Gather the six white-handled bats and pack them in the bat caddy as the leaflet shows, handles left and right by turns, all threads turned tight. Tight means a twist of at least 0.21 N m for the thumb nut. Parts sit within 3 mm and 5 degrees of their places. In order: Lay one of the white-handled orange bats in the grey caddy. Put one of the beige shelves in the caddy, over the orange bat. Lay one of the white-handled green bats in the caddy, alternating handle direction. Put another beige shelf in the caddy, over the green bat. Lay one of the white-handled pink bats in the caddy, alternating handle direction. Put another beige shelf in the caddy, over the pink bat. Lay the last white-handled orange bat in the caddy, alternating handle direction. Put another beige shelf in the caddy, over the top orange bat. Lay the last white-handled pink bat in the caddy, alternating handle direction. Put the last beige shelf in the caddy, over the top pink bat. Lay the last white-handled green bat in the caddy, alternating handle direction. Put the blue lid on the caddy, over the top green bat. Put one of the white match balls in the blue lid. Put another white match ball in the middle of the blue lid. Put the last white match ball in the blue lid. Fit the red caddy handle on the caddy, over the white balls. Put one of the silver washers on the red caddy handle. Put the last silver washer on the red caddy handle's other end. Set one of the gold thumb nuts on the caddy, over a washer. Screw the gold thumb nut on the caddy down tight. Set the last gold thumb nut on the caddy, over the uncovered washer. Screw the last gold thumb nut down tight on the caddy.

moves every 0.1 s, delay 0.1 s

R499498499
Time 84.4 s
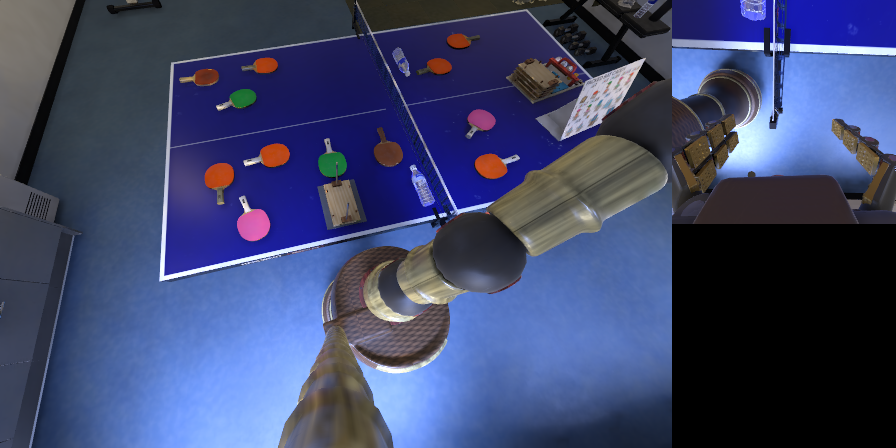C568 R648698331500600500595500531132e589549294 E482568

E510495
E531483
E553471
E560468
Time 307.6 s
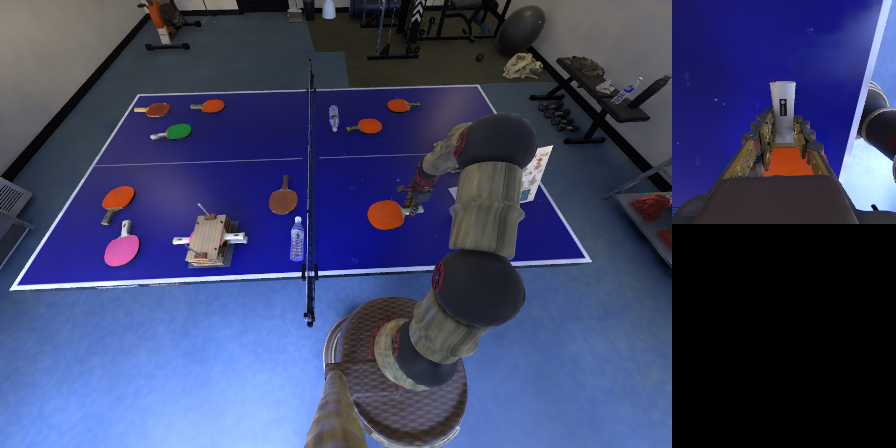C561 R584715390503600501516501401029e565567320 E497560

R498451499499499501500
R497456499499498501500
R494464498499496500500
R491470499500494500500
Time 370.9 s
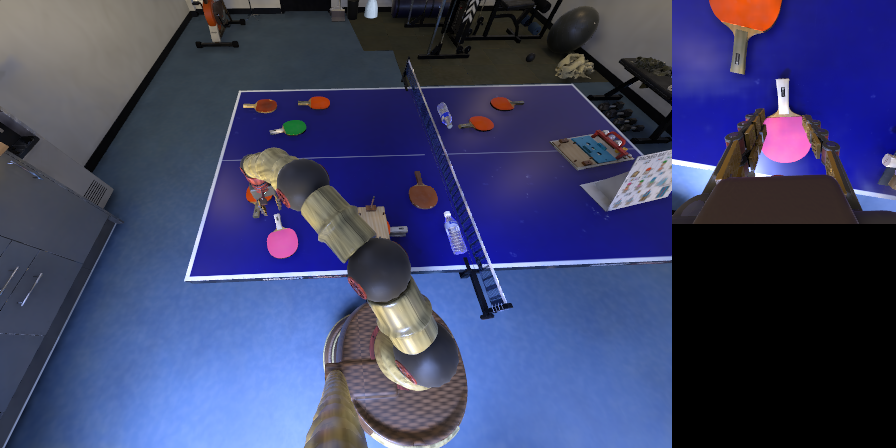C561 R426724393500600502596500530057e484597324 E497560

R501546499
R501540498
R501528499
R501517499
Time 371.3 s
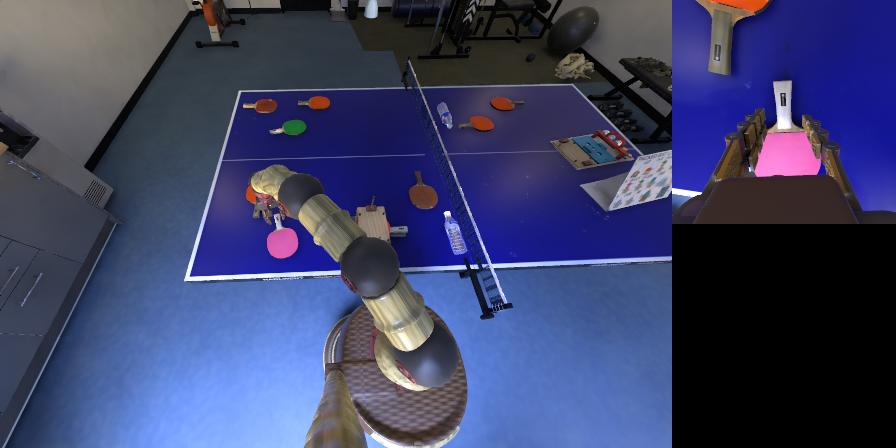C561 R426745393500600502596500530057e481611328 E497560

R501506499
hold
hold
hold
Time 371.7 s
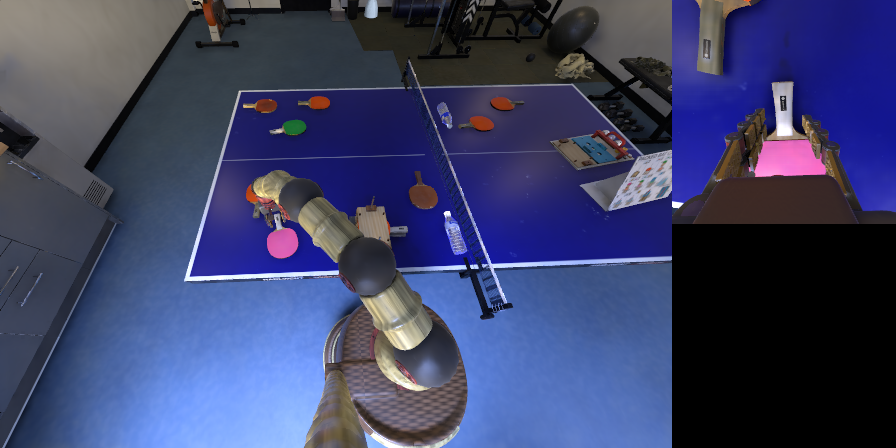C561 R426750393499600502596500530057e481615328 E497560

hold
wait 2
R500498500
hold
R501498499
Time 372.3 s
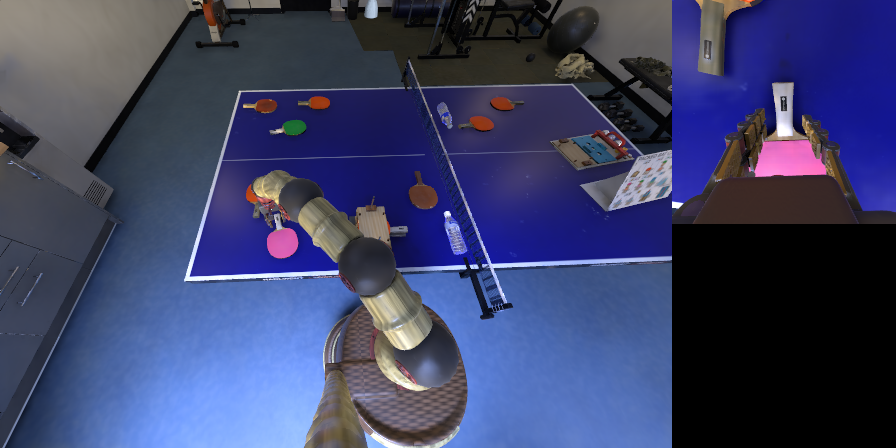C561 R425750394499600503595500530057e481615328 E497560

hold
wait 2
R502500498
R502502498
R502503498
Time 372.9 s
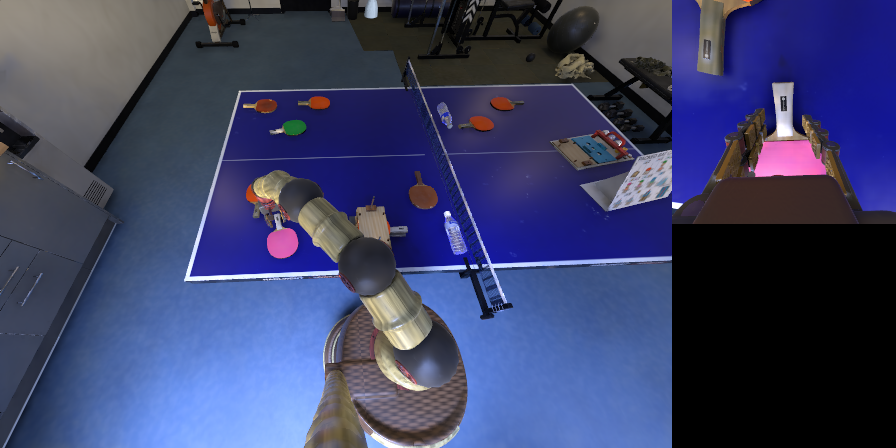C561 R426751393499600502595500530057e481615328 E497560

R502503498
R502503498
R502503498
R501502499
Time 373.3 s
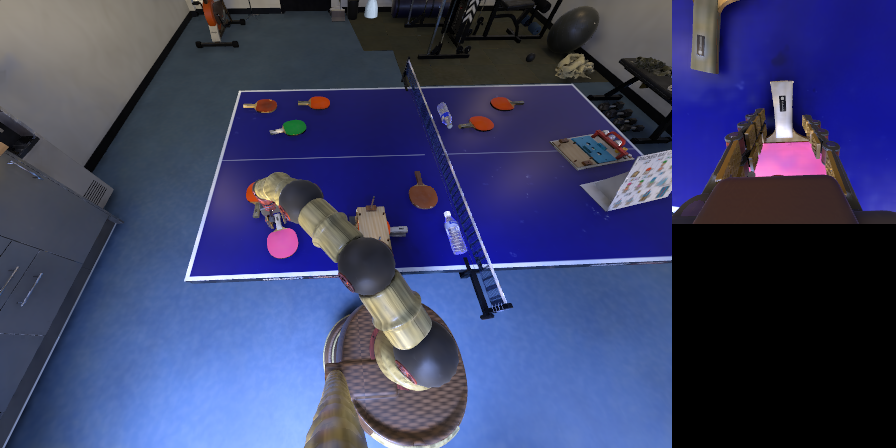C561 R426753393499600502595500530057e481617329 E497560

R501503499
R501503499
R501503499
R501503499
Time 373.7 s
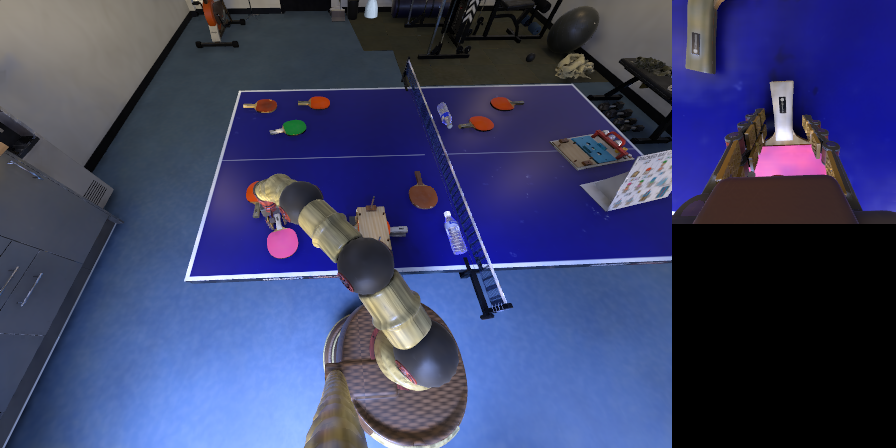C561 R426756393499600502595500530057e480618329 E497560

R501503498
R501504498
R501503499
R501502499
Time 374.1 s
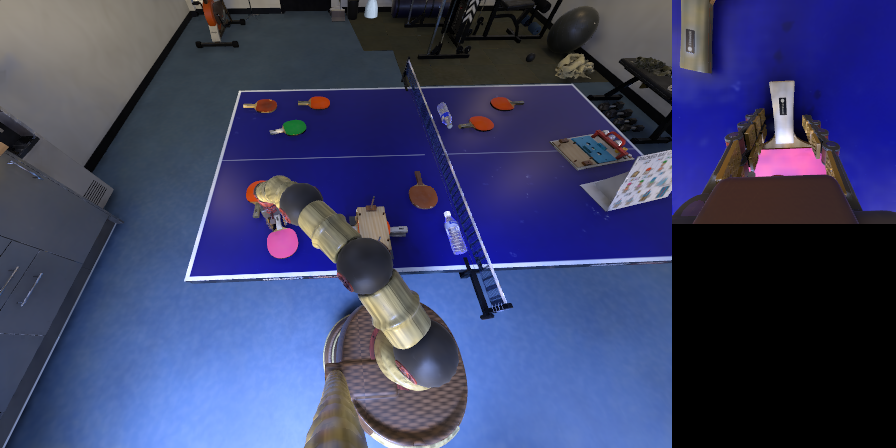C561 R426758393499600502595500530057e480620329 E497560

R501498499
hold
R501498499
hold
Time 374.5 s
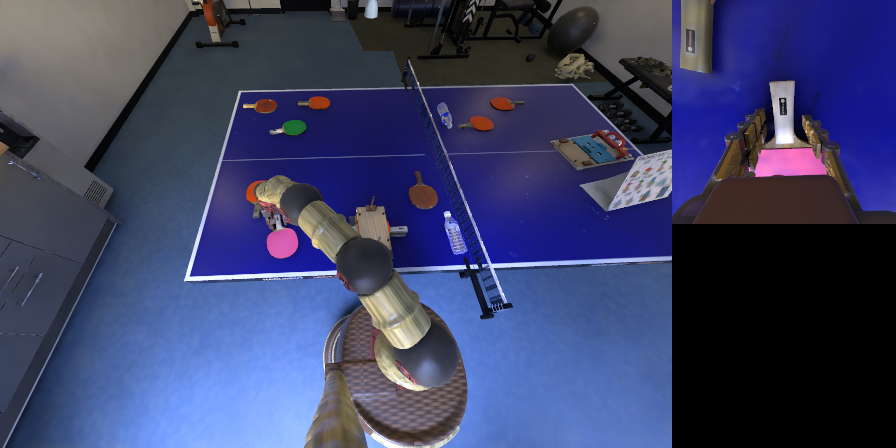C561 R426758393499600502595500530057e480621329 E497560

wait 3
R501497499500500500460
R501497499500500500460
R501497499500500500460
hold
R501498499501500500460
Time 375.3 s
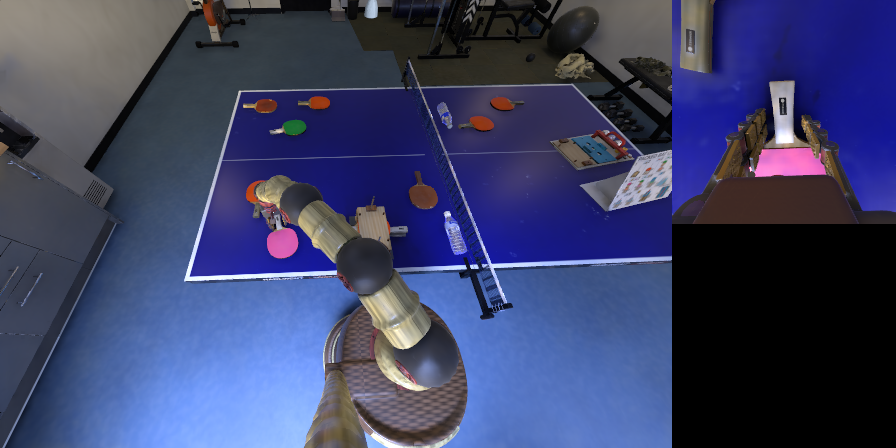C561 R426758393499600502595500530052e480620329 E497560

R501498499501500500460
R501498499500500500460
hold
hold
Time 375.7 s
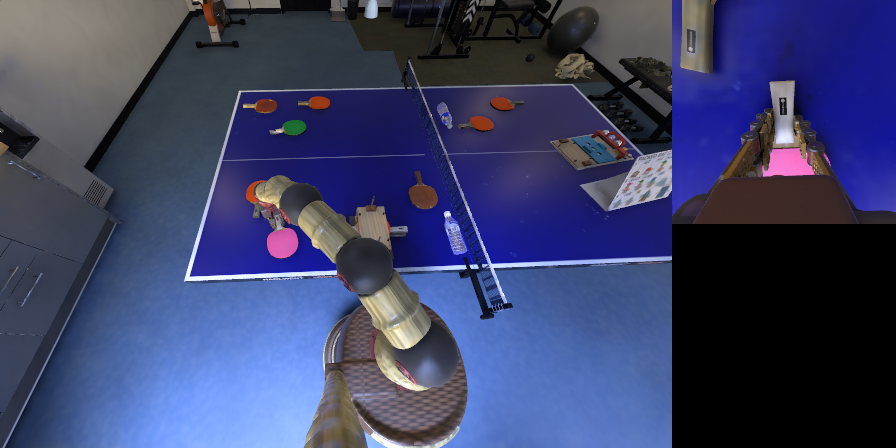C561 R426758393499600502595500530030e480620329 E497560

hold
hold
hold
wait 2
R501495499
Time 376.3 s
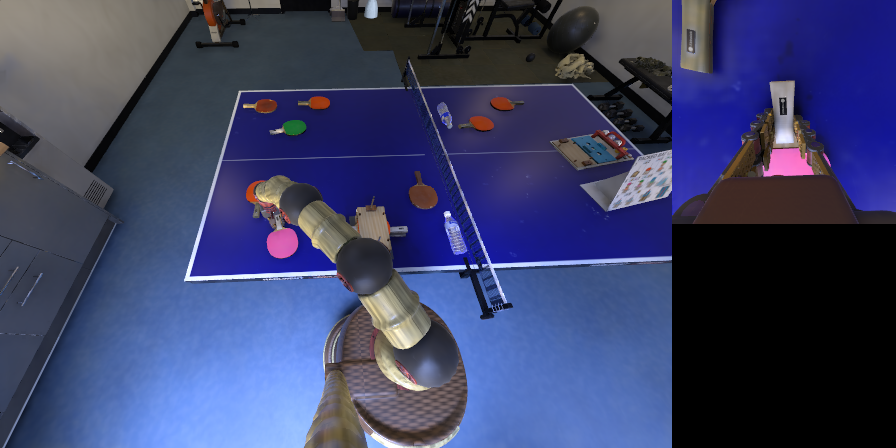C561 R426758393499600502595500530029e480620329 E497560

R501491499
R501487499
R502486498
R502483498
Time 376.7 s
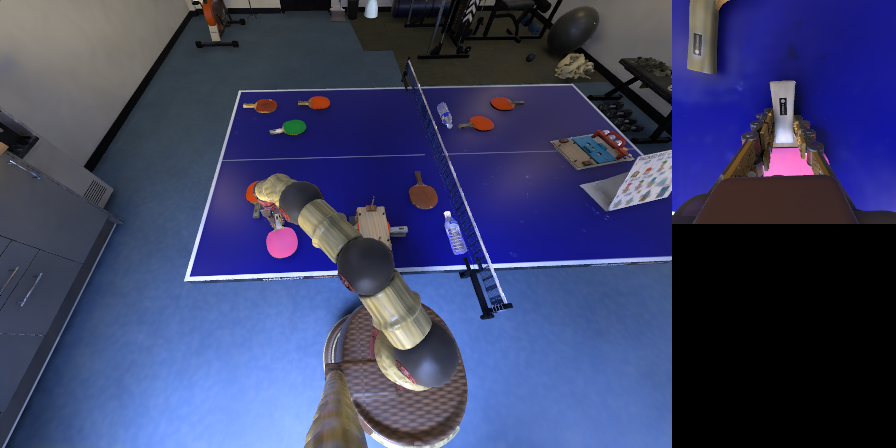C561 R426755393499600503595500530029e480618328 E497560

R501478499
R501473500
R501469499
R501463499
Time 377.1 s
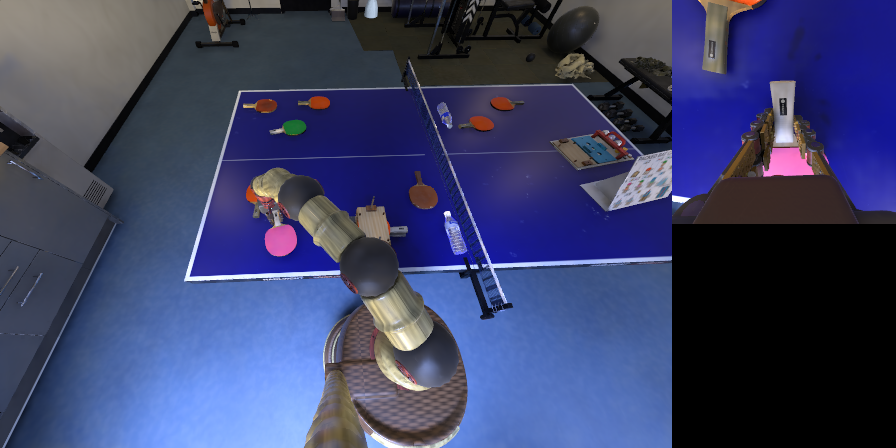C561 R426746393499600503595500530029e481612327 E497560

R501457499
R501452499
R501448499
R501445499
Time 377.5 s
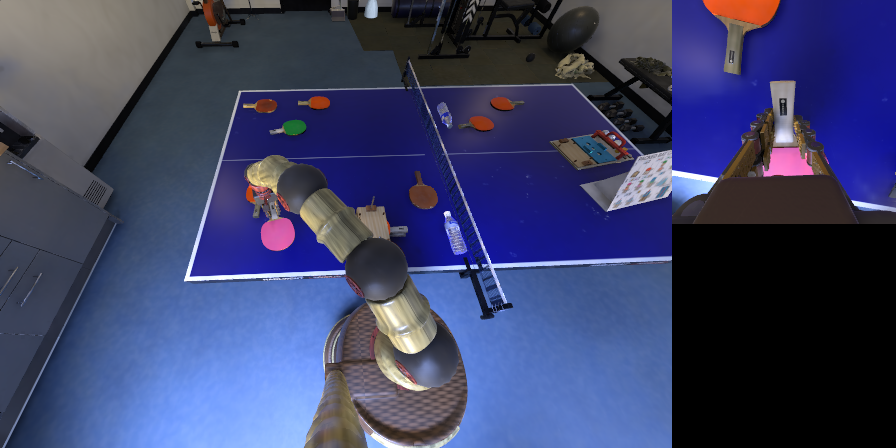C561 R426728393499600503595500530029e484600325 E497560

R501444499
R501445499
R501446499
R504451498499501500500
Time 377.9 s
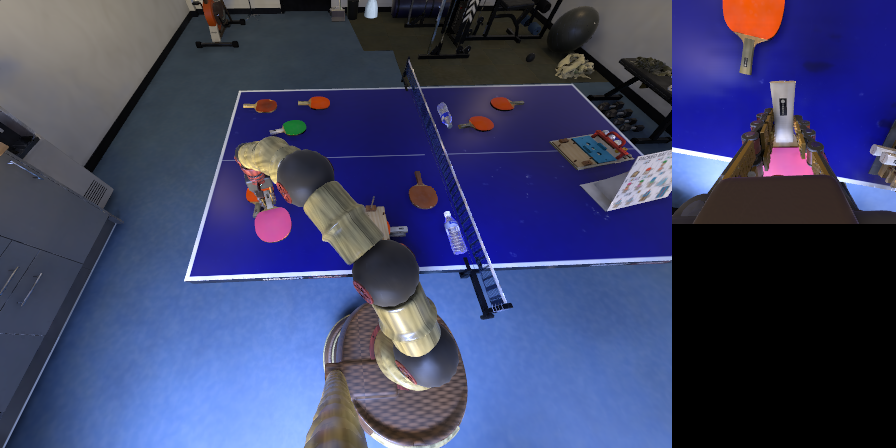C561 R426705393499600503595500530029e487586320 E497560

R507457498499502500500
R511464498499504500500
R515470498499505499500
R522478497499507499500
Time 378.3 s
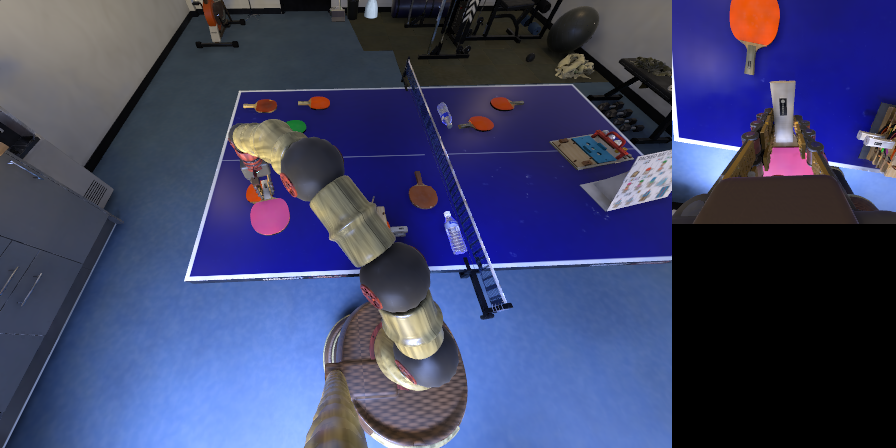C561 R429688393499600503597500526029e492576317 E497560

R526483497499509500500
R532488495499511500500
R537492495500512499500
R542495494499514499500
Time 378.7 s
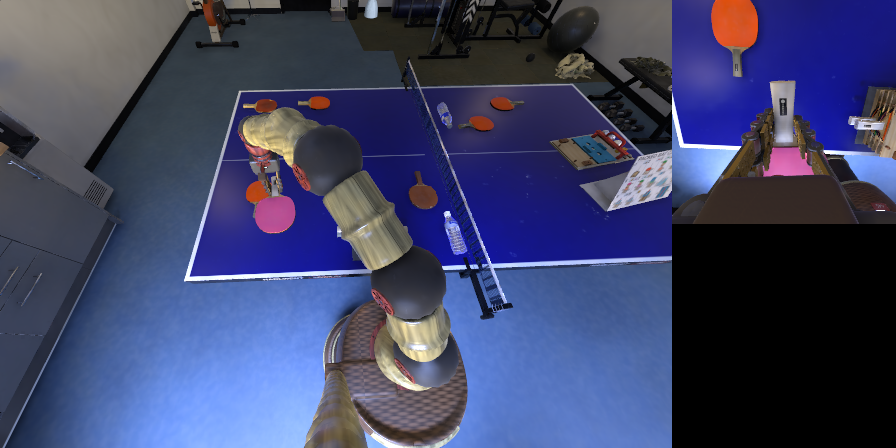C561 R441683392499600503599500512029e499568313 E497560

R545496494499516500500
R550496494499518500500
R553496493499518499500
R555496493499519499500
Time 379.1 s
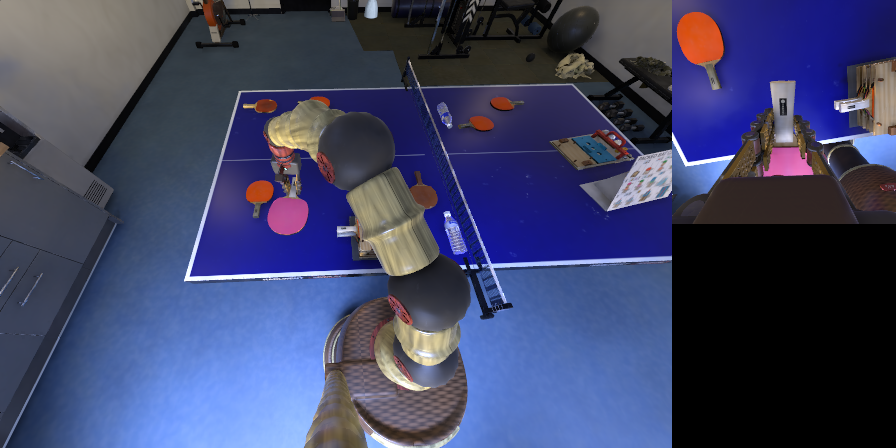C561 R460682390500600503599501487029e509560310 E497560

R555496493499519499500
R555496493499519500500
R555496493499519500500
R555496493499519499500
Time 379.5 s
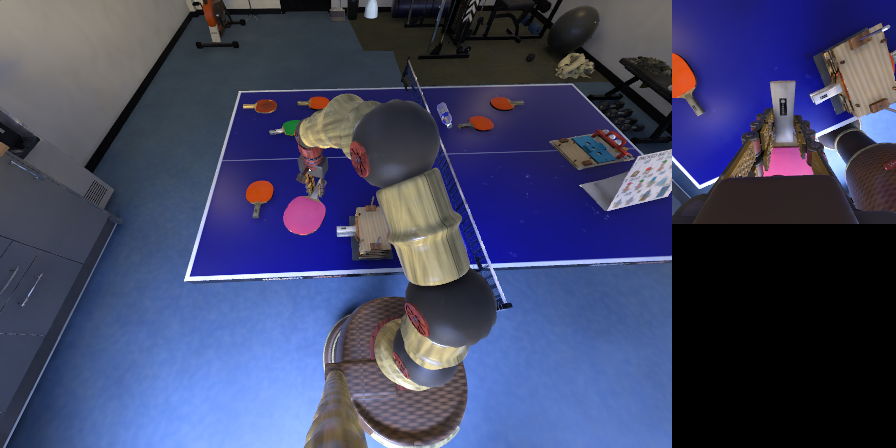C560 R483681387500600502591501459029e520554306 E497560

R554496493499519499500
R554496493499519499500
R555496493499519500500
R555496494499519500500
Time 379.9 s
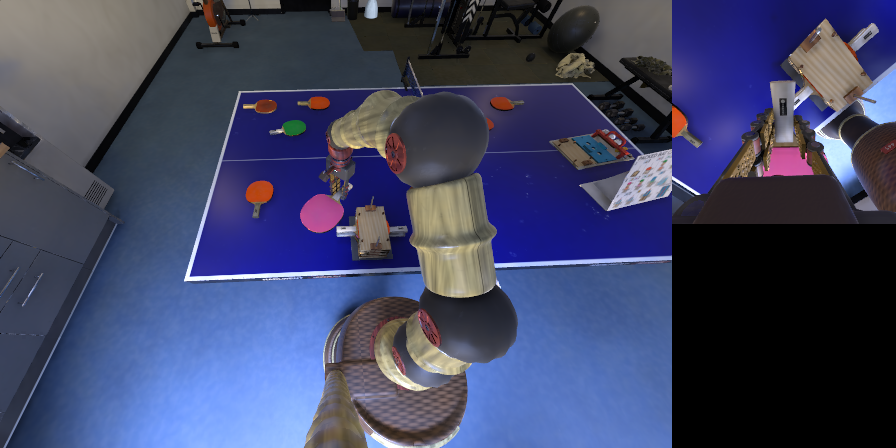C560 R507680385501600501576500434029e530549302 E497560

R555495494499519500500
R555496493499519499500
R554496493499519499500
R553496494500519500500
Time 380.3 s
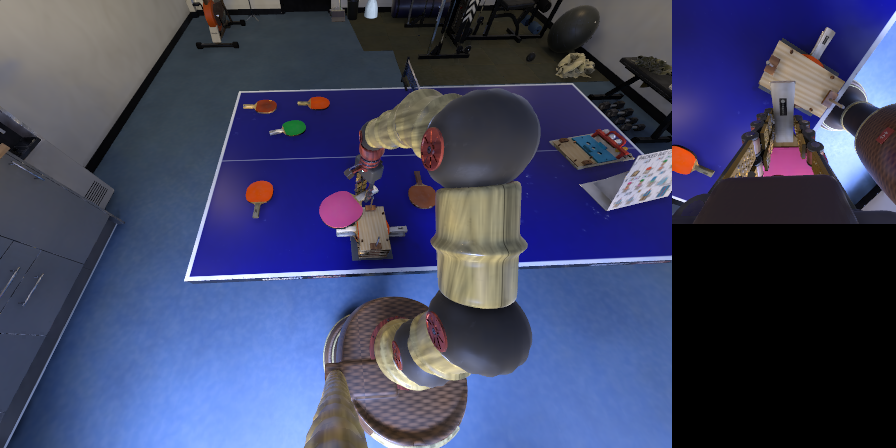C560 R530680383501600500554500416029e540547299 E497560

R551496494500518500500
R547496494499516500500
R543496495499515500500
R538497496500513499500
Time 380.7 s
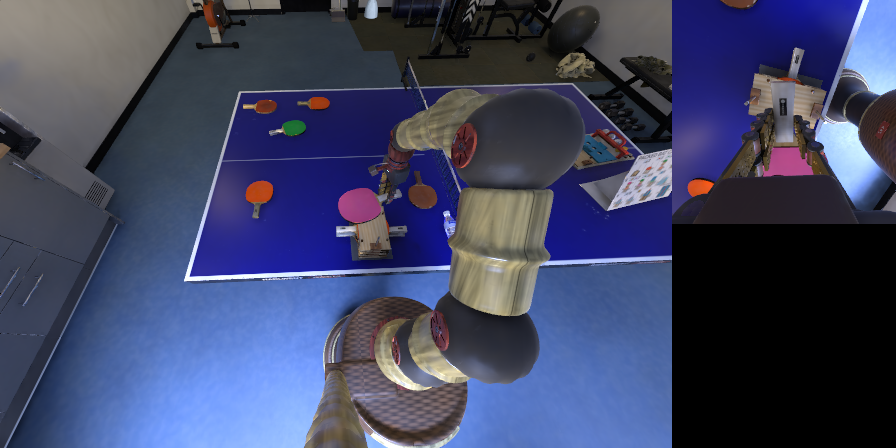C560 R550679381500600500530500405029e547545297 E497560

R534497496500512499500
R529497496500510500500
R525497496500509500500
R520497497500507500500
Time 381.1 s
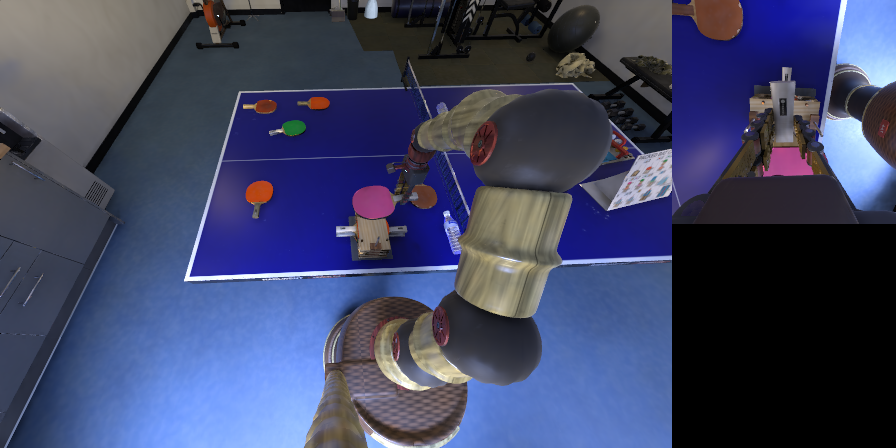C560 R564678379500600500513500401029e553545296 E497560

R516497498500505500500
R511497498500504500500
R507498498500503500500
hold
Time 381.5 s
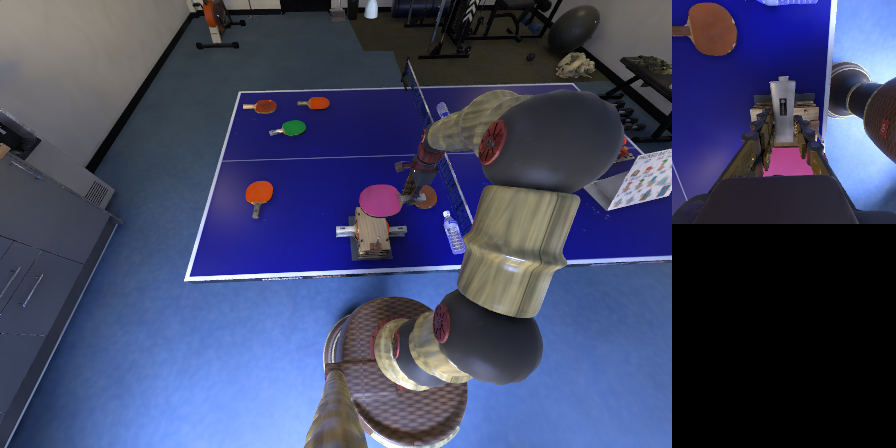C560 R570678379501600500505500400029e555545296 E497560

R501498499
hold
hold
R500501499500500501500
R500506498500500502500
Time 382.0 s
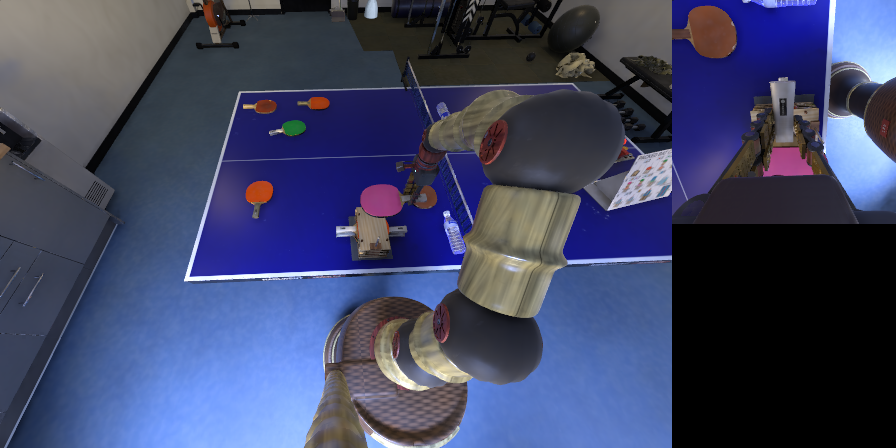C560 R571678379501600500505500400029e555545296 E497560

R500513498500500503500
R500519499501499503500
R499527499501499503500
R498532499500500504500
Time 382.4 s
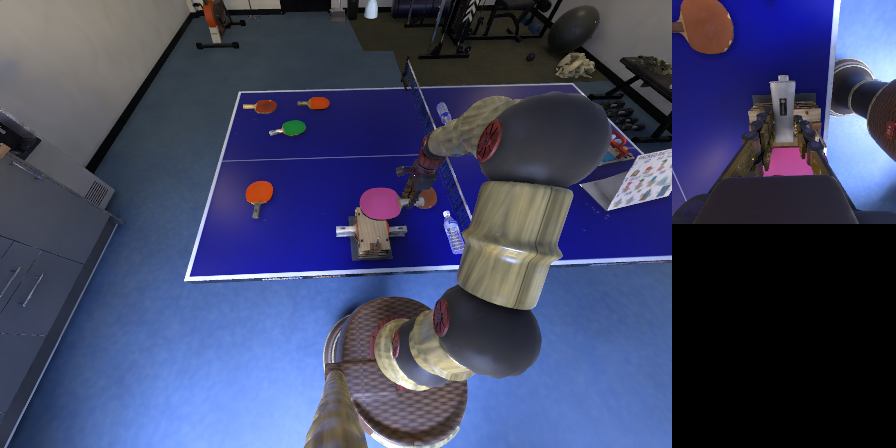C560 R571686379498600500505500400029e557547299 E497560

R499538499500500503500
R500542499501499503500
R500543498
R500542498
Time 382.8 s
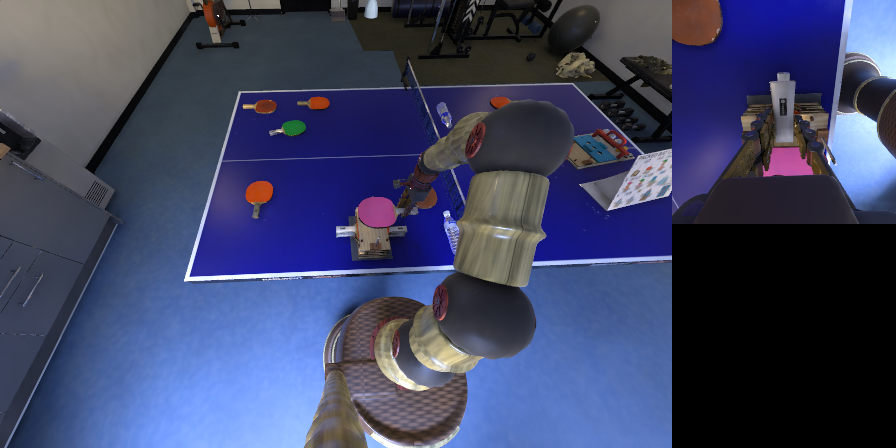C560 R571703379493600499506500400029e560555308 E497560

R500538498
R500533499
R500526499
R499520498
